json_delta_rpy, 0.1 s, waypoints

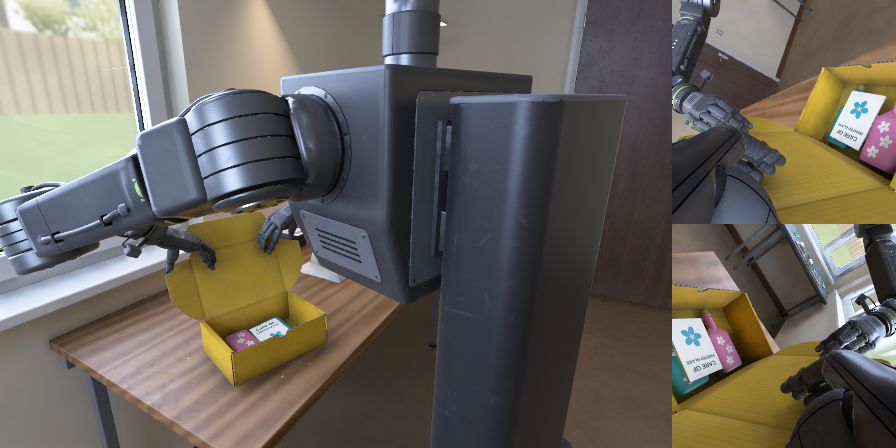R 577 -128 196, 25 16 -95, -27 96 9, 76, tips 11 -5 105, 17 81 107, 3 85 105, -10 84 102, -23 85 88. L 582 106 196, 25 -18 -95, 31 95 -9, 81, tips 11 8 104, 17 -85 105, 3 -86 105, -10 -86 102, -23 -85 87. Base. Camera -259 385 552, 73 -62 -29, -65 -76 -1

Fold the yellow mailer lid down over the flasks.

{"right": {"position": {"x": -14.8, "y": 6.0, "z": 4.5}, "rotation": {"roll": -3.2, "pitch": -2.7, "yaw": -10.9}, "grip": 0.84, "thumb": {"thumb_x": 1.7, "thumb_y": 7.5, "thumb_z": 1.6}, "index": {"index_x": 0.1, "index_y": 0.3, "index_z": 0.1}, "middle": {"middle_x": 0.0, "middle_y": -1.9, "middle_z": 0.0}, "ring": {"ring_x": -0.5, "ring_y": -3.0, "ring_z": 0.3}, "little": {"little_x": -1.0, "little_y": -4.0, "little_z": 2.0}}, "left": {"position": {"x": -15.5, "y": -6.2, "z": 4.5}, "rotation": {"roll": 3.1, "pitch": -2.5, "yaw": 10.9}, "grip": 0.99, "thumb": {"thumb_x": 1.0, "thumb_y": -0.8, "thumb_z": 0.2}, "index": {"index_x": 0.2, "index_y": -0.5, "index_z": 0.0}, "middle": {"middle_x": 0.2, "middle_y": -0.7, "middle_z": 0.5}, "ring": {"ring_x": -0.1, "ring_y": -0.5, "ring_z": 0.3}, "little": {"little_x": -0.3, "little_y": -0.9, "little_z": 0.1}}, "base": {"forward": -0.1, "left": 0.4, "turn_left": 0.0}}
